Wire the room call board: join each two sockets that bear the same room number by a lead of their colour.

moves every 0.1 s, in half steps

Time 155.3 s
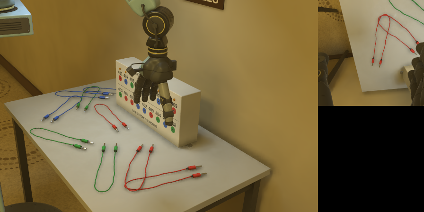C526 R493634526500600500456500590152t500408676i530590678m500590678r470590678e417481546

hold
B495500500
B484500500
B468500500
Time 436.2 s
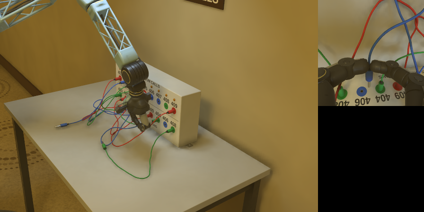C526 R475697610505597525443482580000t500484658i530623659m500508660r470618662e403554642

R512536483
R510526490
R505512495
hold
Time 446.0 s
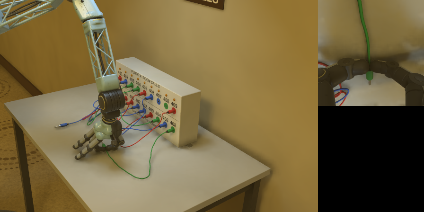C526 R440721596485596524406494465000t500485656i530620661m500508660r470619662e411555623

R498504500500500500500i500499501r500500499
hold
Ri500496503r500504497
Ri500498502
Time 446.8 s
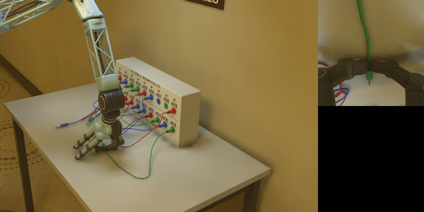C526 R440720596485596524406494465000t500485657i530620661m500508660r470618663e411555623

R498494502i500496503r500498502
R498484500i500498502r500496503
R498472500m500495498r500497502
R498460500t500503499i500497502r500499501
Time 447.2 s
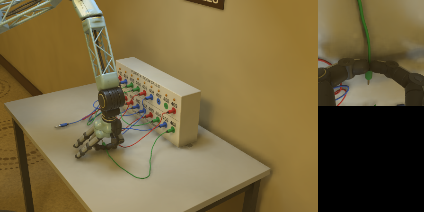C526 R440719596485596524406494465000t500485657i530618663m500508659r470616665e410553623

R500450500i500496503m500494497r500495503
R500454500t500504498i500493505m500494497r500492505
R500464500i500492505r500493505
R500480500i500492505r500492505
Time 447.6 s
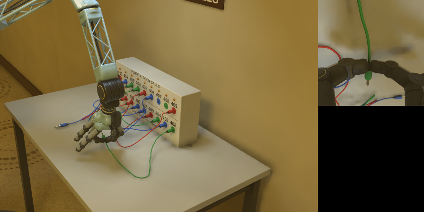C526 R440709596485596524406494465000t500485658i530611668m500507660r470609669e406546624

Ri500492505r500492505
Ri500492505r500494503
Ri500493504r500496502
Rr500496502
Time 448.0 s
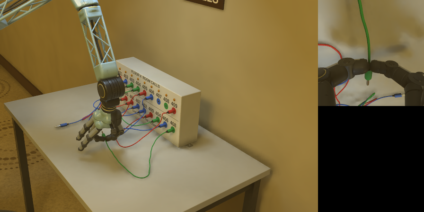C526 R440708596485596524406494465000t500485658i530602674m500507660r470601673e405546625

Ri500506496r500507496
Ri500509495r500509495
Ri500509495
Ri500509494r500509494
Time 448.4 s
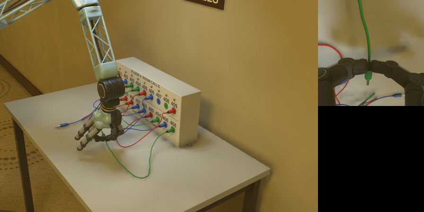C526 R440708596485596524406494465000t500485658i530607670m500507660r470607670e405546625

Ri500508494r500508494
Ri500508494r500508494
Ri500508494r500508494
Ri500508493r500508493
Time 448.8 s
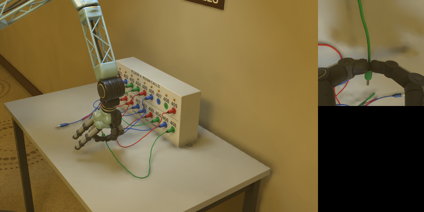C526 R440708596485596524406494465000t500485658i530617664m500507660r470616664e405546625

hold
hold
R500490502500502500500
R502478502500504500500
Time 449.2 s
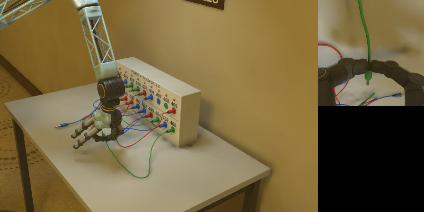C526 R440708596485596524406494465000t500485658i530623658m500507660r470623658e405545625

R504456501500506500500
R507438503498510500500
R513414505498518500500
R520400508498526500500
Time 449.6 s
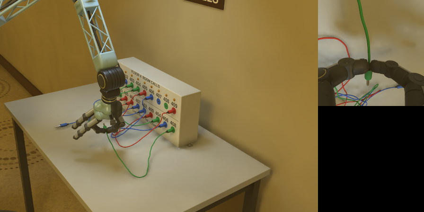C526 R441696596487596524404494473000t500485658i530623658m500507660r470623658e399538627

R532394507500538500500
R543402509500550500500
R552426511498556500500
R555452514498558500500
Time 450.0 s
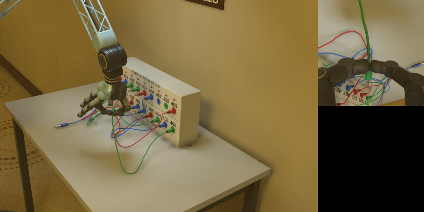C526 R448678598494596526400494499000t500485658i530623658m500507660r470623658e390528630

R557478516498560502500
R558492513498560500500
R559504515498560500500
R559508517498560500500
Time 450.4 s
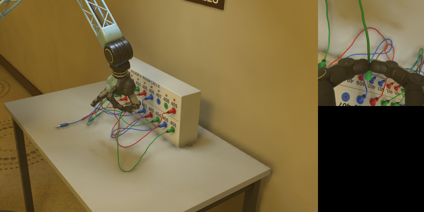C526 R461674601505597525411493544000t500485658i530623658m500507660r470623658e390530635

R562514521498556500500
R560518521498550498500
R552522521500542498500
R539522520500532498500
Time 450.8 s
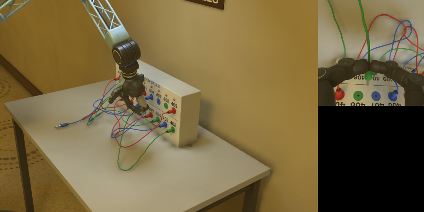C526 R473677605512597521432493573000t500485658i530623658m500507660r470623658e392537642

R528518514500520500500
R519512510500512500500
hold
hold
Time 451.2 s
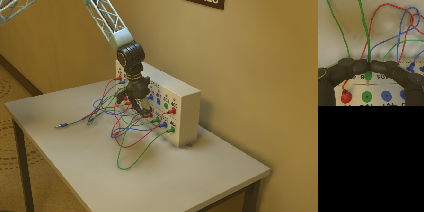C526 R477680607514597520440493580000t500485658i530623658m500507660r470623658e394541645

R498500500500500498500
R500500500
hold
hold
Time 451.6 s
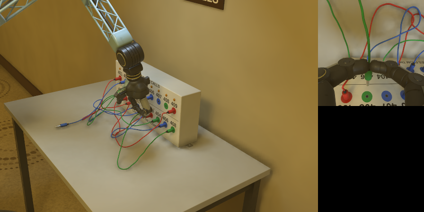C526 R477680607515597519440493580000t500485658i530623658m500507660r470623658e393541645

R505500503
R512500509
R525500521498498502500
R540498532
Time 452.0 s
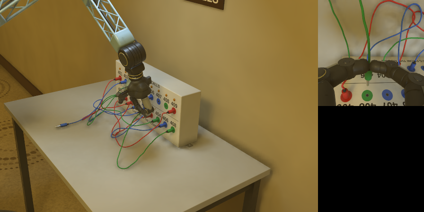C526 R479680608515597519440493580000t500485658i530623658m500507660r470623658e394542646

R547498536498498502500
R542500531498500500500
R532500523
R522498515
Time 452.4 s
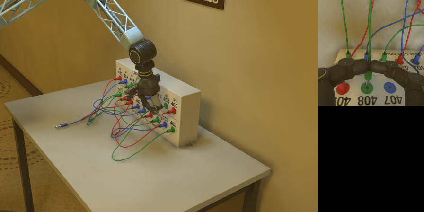C526 R488680615513597518439493579000t500485658i530623658m500507660r470623658e396547649

R517498511
R514498509
R510500506
hold
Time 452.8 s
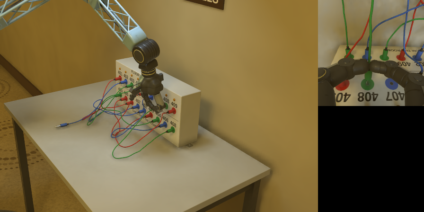C526 R491680617513597518440493579000t500485658i530623658m500507660r470623658e397549649

hold
hold
hold
R505500503
R510500508
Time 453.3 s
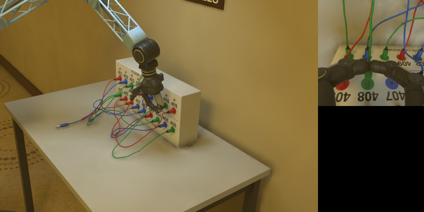C526 R491680617513597518440493579000t500485658i530623658m500507660r470623658e397549649

R515500511
R515500513
R518498514i500501499r500501499
R521498518
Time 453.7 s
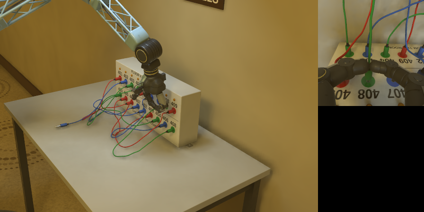C526 R494680619513597518440493579000t500485658i530623657m500507660r470623658e398551650

R521498518
R525498521
R528498522t500502499
R528496524
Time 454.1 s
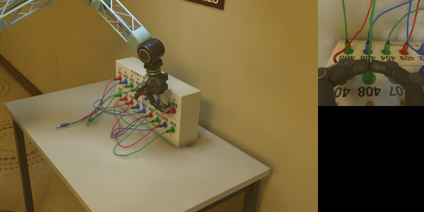C526 R496680621513597518440493580000t500485657i530624657m500508660r470624657e398553650

R518496514
hold
hold
R508498506t500501500
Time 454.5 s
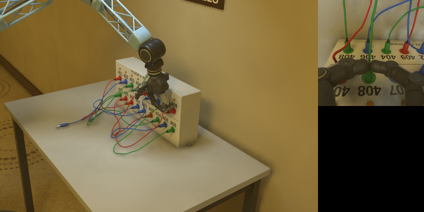C526 R496680621513598518440493580000t500485657i530624657m500508660r470624657e399553650

R498500500
R498500498
R498500498t500502499
hold
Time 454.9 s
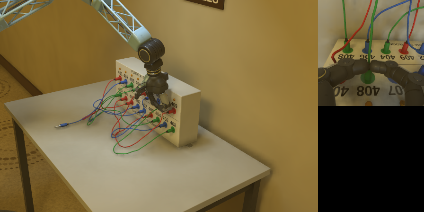C526 R496680621513597518439493579000t500484658i530624657m500507660r470624657e398552650

hold
R500500498
hold
R499500496
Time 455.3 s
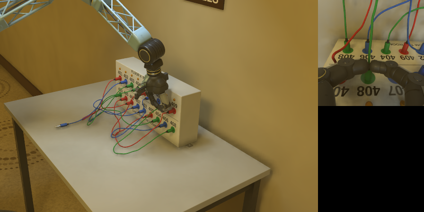C526 R496680621513597518439493579000t500484658i530624657m500507660r470624657e398552650

hold
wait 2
Rt500500501m500507500r500501500
Rt500496500m500513500
Rt500491501m500518500
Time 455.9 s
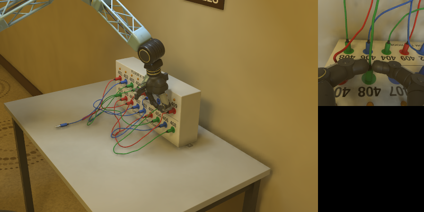C526 R496680620513597518440493579008t500483658i530624657m500515660r470626656e398552650

Rt500492500m500511500
Rt500495500m500503500
hold
R498494498
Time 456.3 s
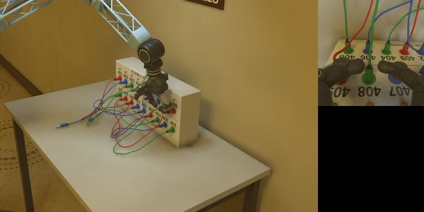C526 R496680620513597518440493579020t500477658i530624657m500521660r470625657e398552650

R495486497
R488472494500498500500
R479456490500496500500
R471456488500488502500
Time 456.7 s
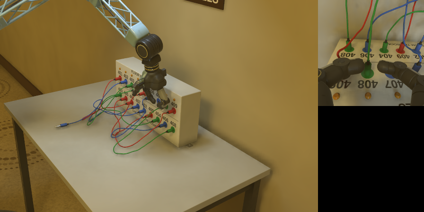C526 R493674619513597518438494578020t500477658i530624657m500521660r470625657e396548650

R461470491500478502500
R454488494500466502500
R442496499500454500500
R433498501502446500500
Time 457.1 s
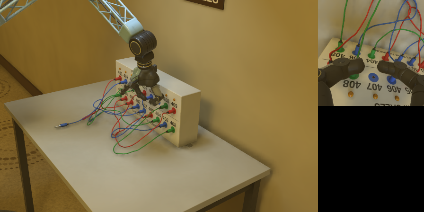C526 R483671618508597521420494560020t500477658i530624657m500521660r470625657e392541647

R429500504502442500500
R428502508500442502500
R427502515500442502500
R425500521500440502500
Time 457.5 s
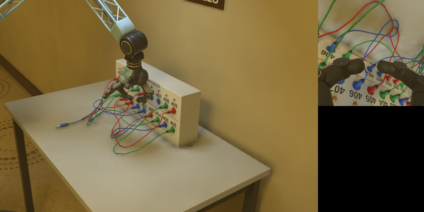C526 R468672620499597524403494523020t500477658i530624657m500521660r470625657e388534644

R425500521502440502500
R426502525502440502500
R426502527500442502500
R425502530500440502500
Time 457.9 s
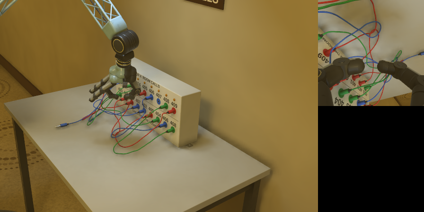C526 R455672625491597523401494487020t500477658i530624657m500521660r470625657e383528643

R424502528500440502500
R426502525500442502500e473472498
R428502527500442502500e471474500
R427500529500440502500
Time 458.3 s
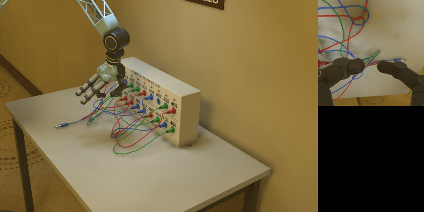C526 R438673631482597516418494443020t500477658i530624657m500521660r470625657e377522644

R426502527500440502500
R427502529501442504500
R426502527501442504500
R427502529500442502500
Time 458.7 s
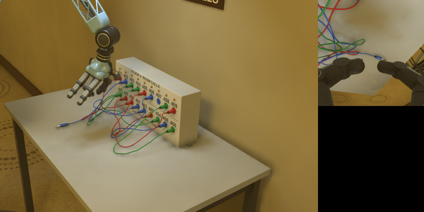C526 R425673635476597509443494418020t500477658i530624657m500521660r470625657e370517645

R425502530500440502500
R424502528500440502500
R427504529500440502500e454488531
R431512528500442502500e450500552
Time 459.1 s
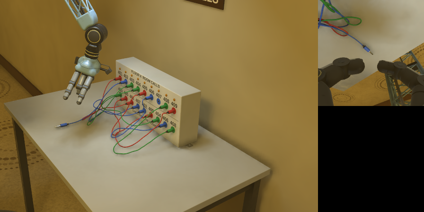C526 R408674642474597498487494401020t500477658i530624657m500521660r470625657e361513649

R431524528498442502500e450514569
R436542525498442502500e458526575
R441558522498442502500e467540581
R451572519500446502500e483548576
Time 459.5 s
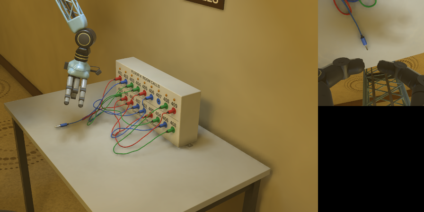C526 R396683646476596487528494404020t500477658i530624657m500521660r470625657e353518663

R460580515500452502500
R471576509500460500500
R481566504500470500500e516542535
R486550503500480500500e508538535
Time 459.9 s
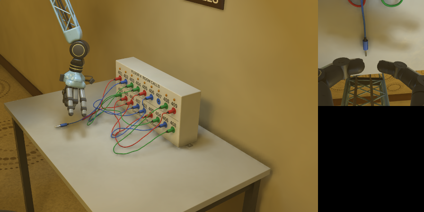C526 R391696648479596481550494414020t500477658i530624657m500521660r470625657e355527673

R491534504500488500500e500530529
R496518501500492500500e498516517
R498506500e497506507
hold
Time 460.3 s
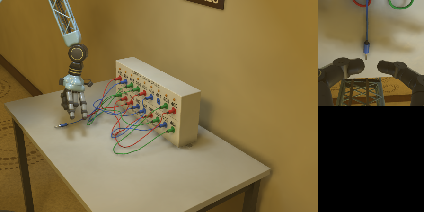C526 R389701649480596480556494417020t500477658i530624657m500521660r470625657e355531677

hold
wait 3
R502500502
hold
hold
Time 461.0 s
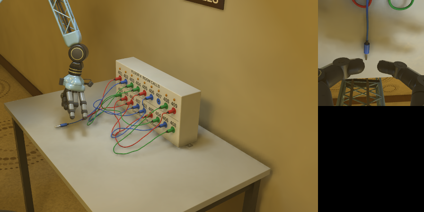C526 R390701649480596480555494417020t500477658i530624657m500521660r470625657e355532677

hold
R500508500
R498518500500502500500
R496536501
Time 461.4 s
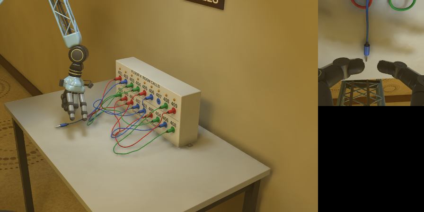C526 R389704649480596480555494417020t500477658i530624657m500521660r470625657e356533678

R494552501500504500500
R496564501
R496566501502504500500
R498556498
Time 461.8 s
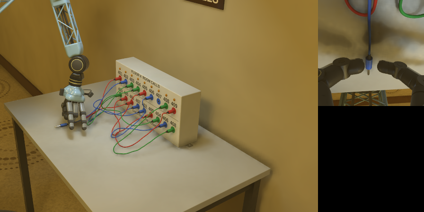C526 R389716649479596480553494415020t500477658i530624657m500521660r470625657e363542681

R498542498
R500528500
R500518500
hold
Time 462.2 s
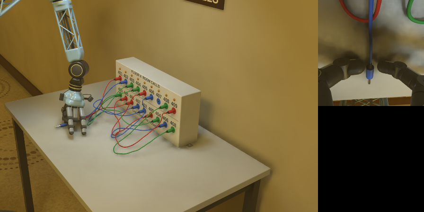C526 R388721649479596481553495415019t500478656i530624657m500521660r470625657e367546681

hold
hold
Rt500503502m500497501
R502506500498500498500t500505502m500496501
Rm500495500
